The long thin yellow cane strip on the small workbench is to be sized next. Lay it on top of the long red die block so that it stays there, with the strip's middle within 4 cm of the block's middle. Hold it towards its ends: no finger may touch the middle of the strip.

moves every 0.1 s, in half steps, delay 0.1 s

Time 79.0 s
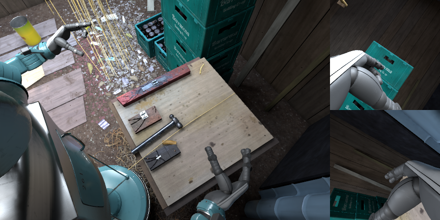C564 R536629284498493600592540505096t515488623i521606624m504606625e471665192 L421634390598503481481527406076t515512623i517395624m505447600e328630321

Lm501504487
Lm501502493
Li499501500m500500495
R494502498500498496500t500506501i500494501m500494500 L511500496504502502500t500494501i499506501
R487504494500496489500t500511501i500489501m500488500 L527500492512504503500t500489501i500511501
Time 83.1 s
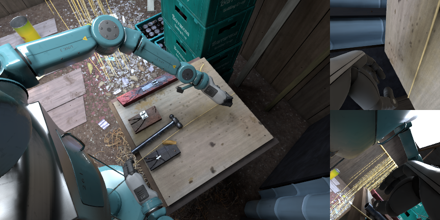C564 R465678283473568569458428555025t515527624i521567625m504567625e497640171 L555679355563567540444503583012t517472606i518434608m506456574e452608366

R503524503 L504522502
R502534505 L506530502
R501540507 L505534504500502500500
R499542513498500499500 L505536504
R497538516 L507536505
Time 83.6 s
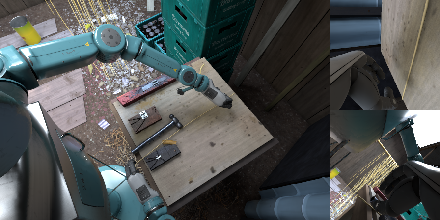C564 R465684283473568569458428555025t515527624i521567625m504567625e495644173 L556684355563567540444503583012t517472606i518434608m506456574e452616363

R497532518 L507530503
R495524517 L504526502
R494518513 L501520503
R496512509 L501514503
hold
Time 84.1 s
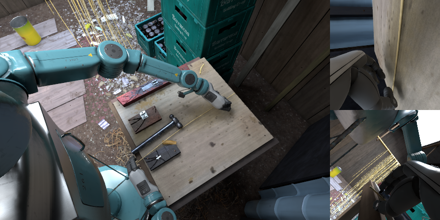C564 R465692288473568568458428555025t515527624i521567625m504567625e493649178 L557692356563567539445503583012t517472606i518434608m506456574e452626357

hold
L500500500
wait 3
L501502498
L499506497
L498510499
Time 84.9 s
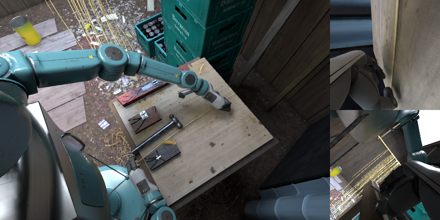C564 R464693288473568568458428555025t515527624i521567625m504567625e493649179 L557693356563567539444503583012t517472606i518434608m506456574e452627356

L499510502
L500510500
L501510498
L500500500
hold
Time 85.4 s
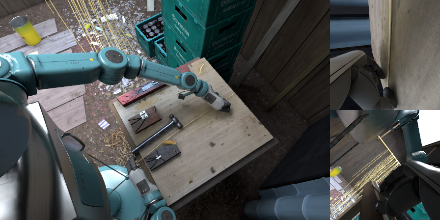C564 R464693288474568568458428555025t515527624i521567625m504567625e493649179 L557695356563567539444503583012t516472606i518434608m506456574e452629354

Lt502500501
Lt501500501
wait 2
Lt501499500i500501500
Rt500504500i500496500m500496500 Lt501495500i501505500
hold
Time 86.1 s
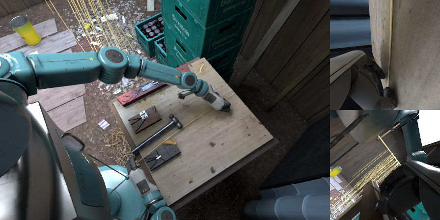C564 R464693288473568568458428555025t515527624i521567625m504567625e493649179 L557695356563567539444503583012t517472606i518434608m506456574e452628355

Ri500496500m500496500 Li500505500
Rt500503500i500496500m500496500 Li500505500
Rt500503500i500496500m500496500 Lt500498500i500505500
Rt500503500i500495500m500496500 L501500498t500498500i500505500
Rt500503500i500495500m500496500 Lt501497500i501505500
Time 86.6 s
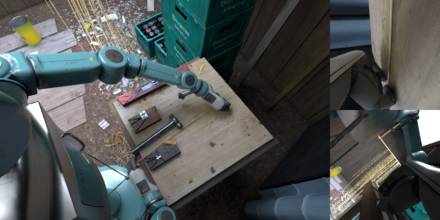C564 R464693288473568568458428555014t515532624i521561625m504561625e493649179 L557695356563567539444503583003t517467606i518442608m506456574e452628355

Rt500503500i500495500m500496500 Lt501497500i501505500
Rt500503500i500495500m500496500 Lt501497500i501505500
Rt500503500i500495500m500496500 Lt500497500
Rt499503500i500495500m500495500 Lt500497500
Rt499504500i500494499m500495500 Lt500497500
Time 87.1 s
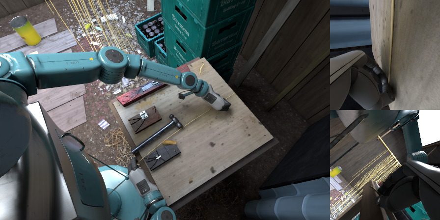C564 R464693288473568568458428555004t516536624i521554626m504556625e493649179 L557695356563567539444504583000t518464606i519447608m506456574e452628355

Ri500494499m500495500 Lt500496500i500503499
Rt500505500m500494500 Lt500495500i501505499
Rt500502500i500499500m500498499
Rt500507498i499496499m500496498 Lt500499499i500502499
Rt500508497i499495498m500495497 Lt500496497i500505496m500500499
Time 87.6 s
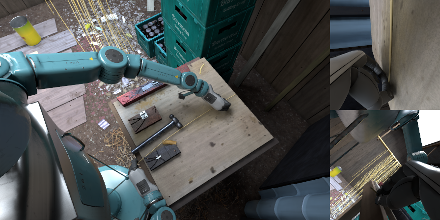C564 R464693288474568568458428555000t515537625i521549625m504552627e493649179 L557694356563567539445504583000t518460608i520449609m506456574e452628355

Rt500508498 L499504502t501493496i501507495m500500497
Lt501493496
Lm500500497
Lm500500497
Lm500500497
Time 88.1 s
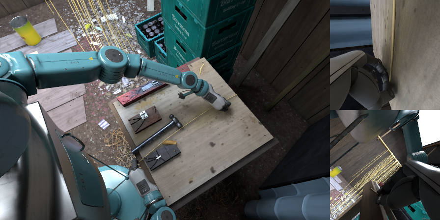C564 R464693288473568568458428555000t515538625i521548625m503552627e493649179 L557694356563567539444504583000t519461607i522449609m506456571e452628355

Lm500500497
Lm500500497
R500498500 L496506500m500500497
R500494500 L496504500m500500497
R500488500 L497496501500500500500m500500497
R502482501 L500488500m500499498
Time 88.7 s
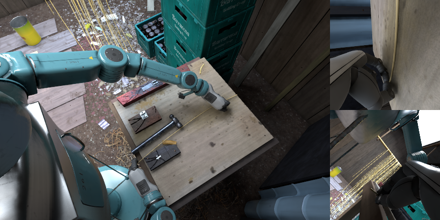C564 R464693288473568568458428555000t515538625i521548625m503552627e493649179 L557694356563567539444504583000t520461607i523449609m506456565e452628355

R501476503 L499476502m500499498
R498472504 L498470504t498495497i497505496
R496468505 L498468506t498496498i497504497m500500501
R495468507m501496498 L494470508m500500503
R494474508 L493474510
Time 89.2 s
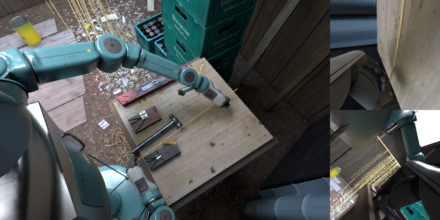C564 R464686289474568568458428555000t515538625i521548625m503552626e496646178 L557687357563567539444504583000t517460607i519449608m506455563e451622361

R493482510 L493482510m500500502
R496490509 L495490507
L498496504m500501501
hold
Lm500500501
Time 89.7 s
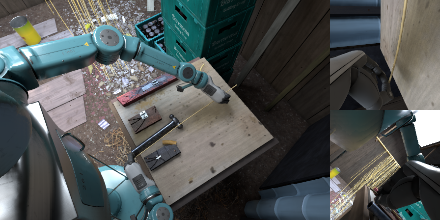C564 R463682291473568568458428555000t515538625i521548625m504552627e499645179 L555684359563567539444504583000t517460607i519449608m506456566e450617365

hold
R499500502 L499500502
R493498512 L494496508
R485496524500502500500 L488494519500502500500
R474492539 L481492533
R467492551500504500500 L474492545500504500500
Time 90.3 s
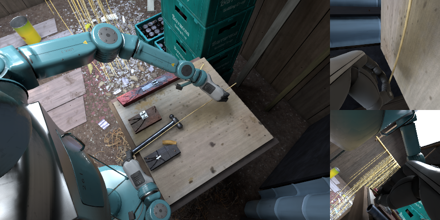C564 R461682293474568568458428555000t515538625i521548625m504552627e499646182 L554683360563567539445504583000t517460607i519449608m506456567e449616366

R459492565500504500500 L467490551500504500500
R455492574500504500500 L463490560500504500500
R452492577500504500500 L462490562500504500500
R452494577500504500500 L462494562500504500500
R452496577500504500500 L461494561500504500500
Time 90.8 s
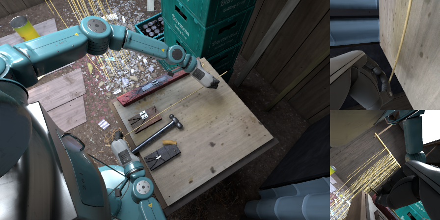C564 R449680312476568569460428557000t515538625i521548625m504552627e503651200 L545681375565567537448504585000t517460607i519449608m506456567e439617375

R453496578500504500500 L462494562500504500500
R452498577500504500500 L462496562500504500500
R452500575500504500500 L462498562500504500500
R455502570500504500500e470508581 L463502560500504500500
R460504563500504500500 L468504554500504500500
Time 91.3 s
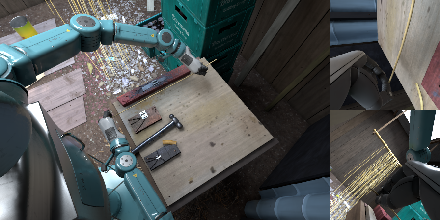C564 R437679332478568570462428558000t515538625i521548625m504552627e499655224 L535680391566567534451504587000t517460607i519449608m506456567e430619381

R468504554500504500500 L475506544500504500500
R473506543500504500500 L479506534
R480508531 L485506524500502500500
R488506519500502500500 L489506515
R496502509 L495504507
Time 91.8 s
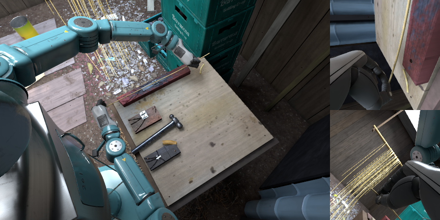C564 R429681344481568571464428559000t515538625i521548625m504552627e490657237 L529681401567567532453504588000t517460607i519449608m506456567e428621381

hold
hold
R501506498 L503504499
R502512496 L503510499
R502516496 L501514498
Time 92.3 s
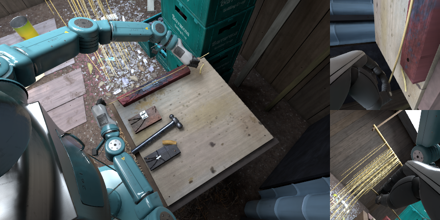C564 R429681345481568571464428559000t515538625i521548625m504552627e489658238 L529681401567567532453504588000t517460607i519449608m506456567e428621381

R501516498 L501516498
R500516500 L500516500
R500516500 L500518500
R500516500 L500518500
R500516500 L500516500
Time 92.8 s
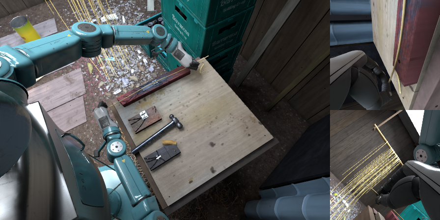C564 R429686344481568571464428559000t515538625i521548625m504552627e485660235 L529686401567567532453504588000t517460607i519449608m506456567e430624379

R500514500 L499512502
R500510500 L500510500
hold
hold
hold
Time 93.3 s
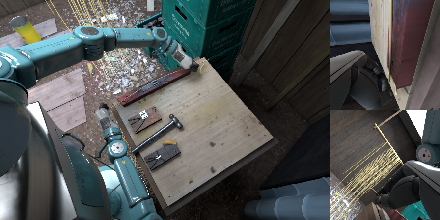C564 R429689344481568571464428559000t515538625i521548625m504552627e482662234 L529688401567567532453504588000t517460607i519449608m506456567e432626377

Rt500505499i500499500m500498499 Lt500498499i500502498m500500501
Rt500496500i501510502m500508500 Lt500505500i499494499m500501503
Rt500486500i500519502m500516500 Lt500512500i498484500m500500505
Rt500482499i500520501m500520499 Lt499515501i498485500
Ri500517499m500514499 Lt500511500i499487500m500499503
Rm500508499 Lt500506500m500500502
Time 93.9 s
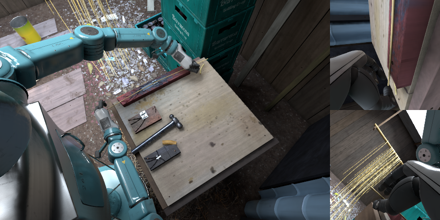C564 R429689344481568571464428559029t515524625i521567627m504569626e482662234 L529688401567567532453504588012t517472607i517435608m506456571e431626377

Lt500503499m500500503
Rt500499500
Lm500500501
hold
R500496496 L498496499
R502492490 L498488499
R507484483 L494476498
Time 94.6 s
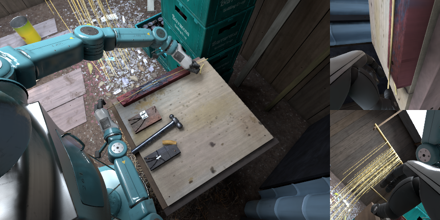C564 R429688344481568571464428559039t515519624i522573626m504574625e483662234 L529688401567567532453504588018t517476606i517430608m506456574e431626377

R513476475 L490464493
R519468465 L482452490
R526462459 L476442485
R532460455 L469440482
R539462454 L466440479
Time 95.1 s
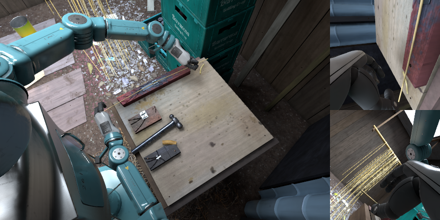C564 R433683338481568571464428560039t515519624i522573626m504574625e493658229 L526680400567567533453504588018t517476606i517430608m506456574e421618385

R542466457e556466465 L463446475
R541470461e548466469 L463452475
R535474469e537474470 L469460480
R527482479 L478470486
R516490487 L486484492
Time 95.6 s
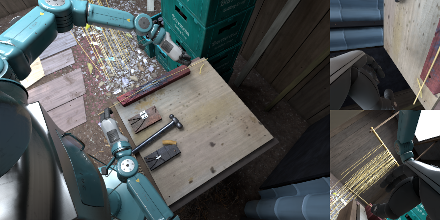C564 R443674327481568571464428560039t515519624i522573626m504574625e506650221 L517666394567567533453504588018t517476606i517430608m506456574e408607392

hold
R503498499 L498498499
hold
R500500500
hold
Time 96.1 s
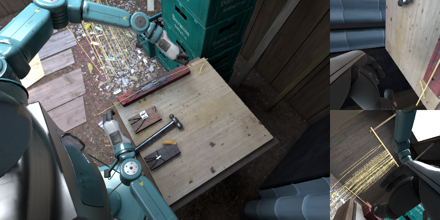C564 R446671324481568571464428560039t515519624i522573626m504574625e507649219 L514662392567567532453504588018t517476606i517430608m506456574e406605393

hold
hold
hold
hold
hold
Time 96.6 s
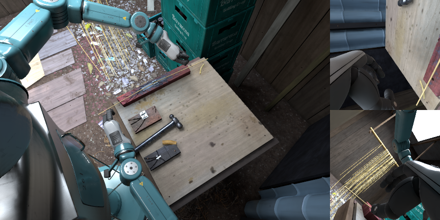C564 R446671324481568571464428560039t515519624i522573626m504574625e507649219 L514662392567567532453504588018t517476606i517430608m506456574e406605393

done
